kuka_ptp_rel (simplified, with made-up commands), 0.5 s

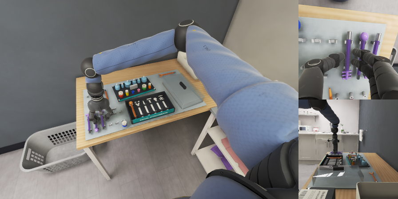R joints 87 21 -104 100 -69 -5 82, 711 39 40, 1 11 -99, 5 99 11, 17, tips 0 -21 176, 15 19 178, -15 19 178. Torso joints 699. Camera 132 -34 755, 63 -26 -73, -38 -93 0

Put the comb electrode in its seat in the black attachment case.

PTP_REL {A1 0.13, A2 -0.07, A3 -0.46, A4 -0.05, A5 0.43, A6 0.06, A7 0.01}
GRIP(12.1)
SET_thumb({thumb_x 0.0, thumb_y 4.1, thumb_z 0.1})
SET_index({index_x 0.0, index_y -4.8, index_z 0.7})
SET_middle({middle_x 0.0, middle_y -5.1, middle_z 0.0})
